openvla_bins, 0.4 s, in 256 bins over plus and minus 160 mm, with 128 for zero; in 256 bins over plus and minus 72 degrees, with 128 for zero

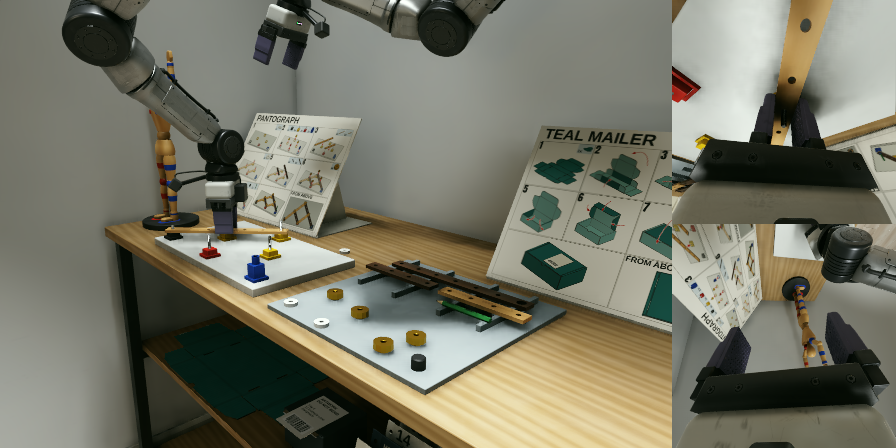R -128 -359 1139, -34 86 37, -50 16 -85, 94. L -239 5 1136, 1 97 26, 7 -26 96, 23. Camera 336, -1 -97 -25

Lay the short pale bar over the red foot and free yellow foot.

128 128 128 128 128 128 255 128 126 127 128 128 128 90
